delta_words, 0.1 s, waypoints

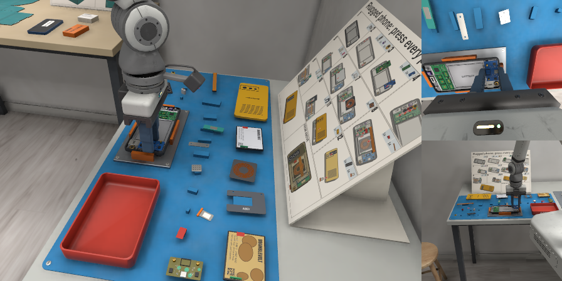R -98 370 441, -1 100 -1, -13 -1 -99, 27. Camera 407, 3 64 77, 100 -5 0

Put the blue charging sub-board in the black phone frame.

R right 0 tipaway 0 open 4
